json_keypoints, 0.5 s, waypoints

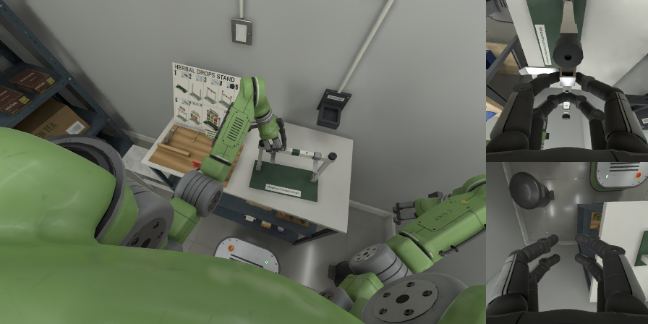R 400 -465 149, 0 0 -100, 0 100 0, 25, tips 18 -20 147, 18 20 147, -18 21 147, -18 -20 146. L 502 17 221, 4 -46 -89, 100 10 0, 16, tips 19 16 146, 18 -15 146, -18 -5 145, -18 5 145. Base. Head 19 61. Camera 95 20 784, 46 16 -87, 33 -94 0
{"right": {"points": [400.0, -465.2, 269.3, 399.5, -487.7, 149.3, 399.7, -443.2, 149.2], "thumb": [18.1, -20.2, 146.9], "index": [18.4, 20.3, 146.7], "middle": [-18.4, 20.7, 146.6], "ring": [-18.4, -20.0, 146.5]}, "left": {"points": [496.5, 71.8, 327.4, 519.6, 18.6, 220.8, 483.9, 15.1, 220.8], "thumb": [18.6, 16.5, 145.5], "index": [18.4, -15.4, 146.1], "middle": [-18.4, -4.5, 144.6], "ring": [-18.4, 4.7, 144.8]}, "base": [0.0, 0.0, 0.000], "head": [0.334, 1.061]}

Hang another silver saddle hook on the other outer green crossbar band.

{"right": {"points": [399.9, -465.4, 269.2, 399.5, -488.1, 149.2, 399.7, -443.2, 149.1], "thumb": [18.1, -19.6, 146.2], "index": [18.4, 20.6, 146.8], "middle": [-18.4, 21.0, 146.7], "ring": [-18.4, -20.3, 146.6]}, "left": {"points": [497.1, 71.4, 321.5, 521.2, 18.3, 215.0, 483.7, 14.7, 215.0], "thumb": [18.6, 18.3, 145.6], "index": [18.4, -16.8, 146.3], "middle": [-18.4, -5.9, 144.9], "ring": [-18.4, 6.1, 145.0]}, "base": [-0.1, 0.0, 0.000]}
